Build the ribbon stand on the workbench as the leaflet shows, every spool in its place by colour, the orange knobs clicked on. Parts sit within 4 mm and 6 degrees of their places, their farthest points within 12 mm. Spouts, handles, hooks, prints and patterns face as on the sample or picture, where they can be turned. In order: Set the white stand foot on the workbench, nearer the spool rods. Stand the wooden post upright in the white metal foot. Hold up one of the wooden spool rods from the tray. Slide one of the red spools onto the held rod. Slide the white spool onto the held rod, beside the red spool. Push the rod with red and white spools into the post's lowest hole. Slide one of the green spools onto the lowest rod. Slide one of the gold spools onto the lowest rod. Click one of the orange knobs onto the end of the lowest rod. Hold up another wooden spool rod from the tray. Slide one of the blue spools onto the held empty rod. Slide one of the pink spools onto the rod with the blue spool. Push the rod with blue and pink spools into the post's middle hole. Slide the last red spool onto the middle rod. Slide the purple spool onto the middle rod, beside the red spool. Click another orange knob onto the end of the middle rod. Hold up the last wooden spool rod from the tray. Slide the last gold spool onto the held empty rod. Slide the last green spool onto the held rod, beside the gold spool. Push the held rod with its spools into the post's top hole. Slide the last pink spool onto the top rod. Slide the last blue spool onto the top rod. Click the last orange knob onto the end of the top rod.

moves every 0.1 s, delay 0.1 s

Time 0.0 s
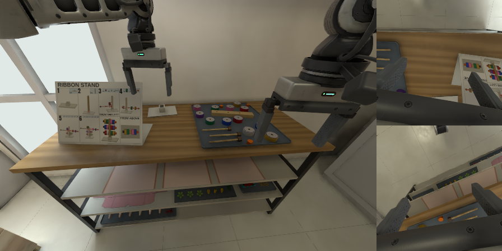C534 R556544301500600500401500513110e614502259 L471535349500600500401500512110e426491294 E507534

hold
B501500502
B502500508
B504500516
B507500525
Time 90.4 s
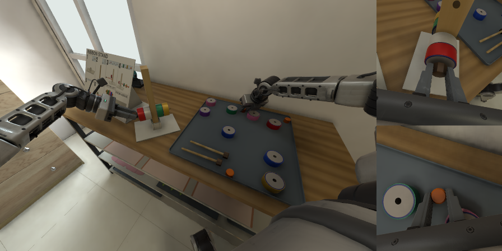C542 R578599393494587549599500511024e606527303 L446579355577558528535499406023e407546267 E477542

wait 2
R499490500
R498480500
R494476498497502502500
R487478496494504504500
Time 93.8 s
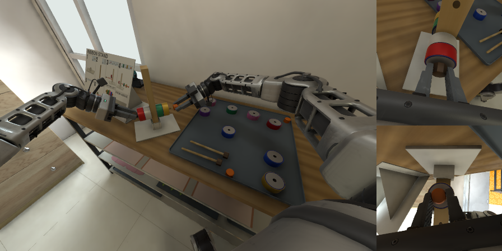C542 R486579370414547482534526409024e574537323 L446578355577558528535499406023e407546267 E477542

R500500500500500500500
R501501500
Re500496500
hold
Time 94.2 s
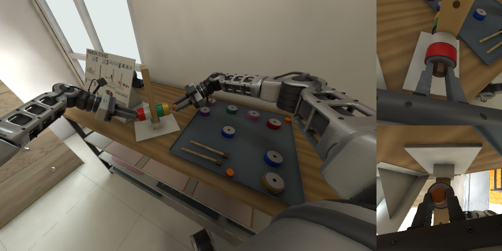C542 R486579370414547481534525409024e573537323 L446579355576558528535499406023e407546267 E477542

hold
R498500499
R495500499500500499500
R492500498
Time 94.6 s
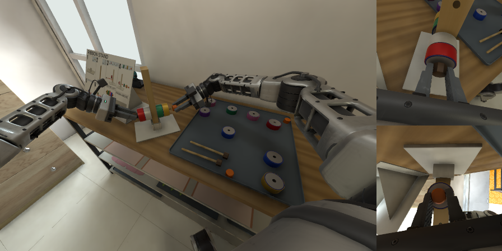C542 R485579370414548481534525409024e573536323 L446579355577558528535499406023e407546267 E477542

R491500497
R491499496
R491499496 L501500500
R491500497 L505500502
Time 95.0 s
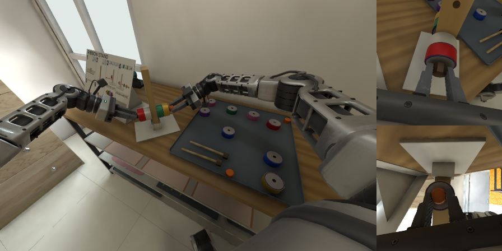C542 R481579368414548481534525409024e572536323 L446579355577558528535499406023e407546267 E477542

R491500497 L508500503
R489500495 L511500504
R487500494 L514500504
R487500494500499501500
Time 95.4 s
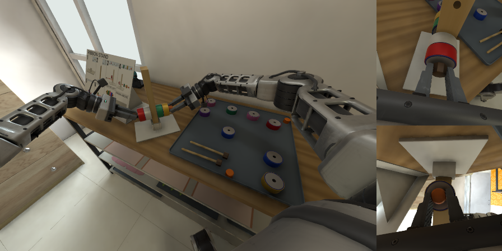C542 R480579369415549482533525409024e571536324 L446579355576558528535499406023e408546268 E477542

L514500504
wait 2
R491500495 L510500503
R494500496 L507500501
R498500498 L503500500
R501500499 L500500499
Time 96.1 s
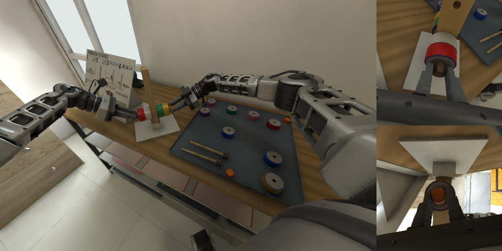C542 R481579369414549482533526409024e571536323 L446579355576558528535499406023e408546268 E477542

L499500499
R501500500
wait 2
L500500500
R501500501500499500522 L501500500500499500524
hold
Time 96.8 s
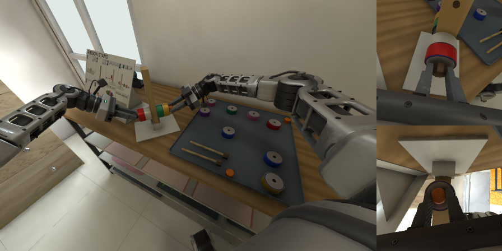C542 R481579368414548482534526409024e571536323 L446579355577558528535499406023e408546267 E477542

R499500500
hold
R501499500 L499500499
R512496503 L489496496
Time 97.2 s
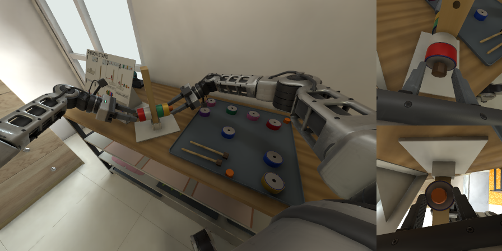C542 R481579369414548481535526410046e571536323 L446579355576558529536499407047e407546267 E477542

R523493506500499500500 L479491491500500499500
R529490505501497499500 L478486483500499497500
R529490502503494499489 L485485476501498494500
R523492495505490498500 L501485469501496489500
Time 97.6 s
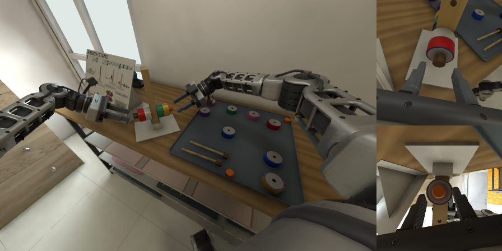C542 R489577370415549479536526411046e574535322 L439576351577557529537498407047e402546263 E477542

R516496488506486497500 L517487464501495486500
R511497484507484497500 L526488463502495483500
R510498484508484497500 L529488467502495482500
R509499483508483497500 L530490472502495482500
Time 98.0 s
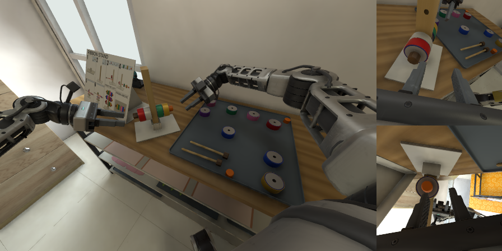C542 R497574366422554469553532421035e576533322 L444570337584540536542493410047e390554245 E477542

R510499483507483497500 L531491477502495482500e495520473
R510500484507483497500 L530493482502495481500
R510501485508483496500 L530494487502495481500
R510500484508483497500e499489500 L529496493502494482500
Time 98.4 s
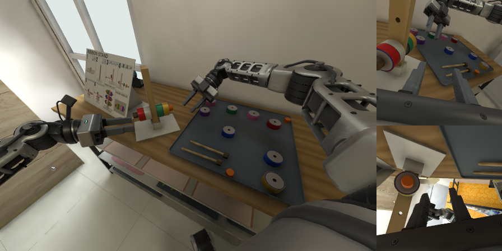C542 R501573359433561457572537441035e576530322 L457565327588516544547484413047e388562233 E477542

R510501483507483497500e500490500 L529498497502494482500
R510502485507484497500 L529499502502494482500
R510503485508483497500 L529500508502494482500
R511503485508483497500 L528502513502494482500
